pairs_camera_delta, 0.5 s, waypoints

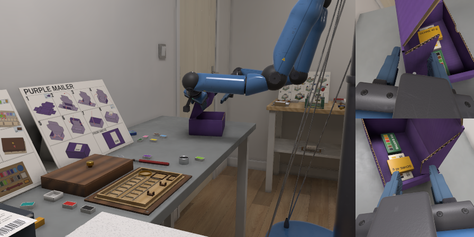R 210 -108 1706, -60 63 -49, -80 -48 36, 50. L 98 -69 1508, 20 36 91, 80 48 -36, 50. Base. Camera 361, 0 -98 -19

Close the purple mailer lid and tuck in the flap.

R: position x=+2 y=-1 z=+64 rotation rx=-2.5 ry=+2.6 rz=-3.0 grip=-11 | L: position x=-21 y=-24 z=-51 rotation rx=-8.1 ry=-7.7 rz=+1.4 grip=+6 | base forward=+0 left=+0 turn_left=+0.0
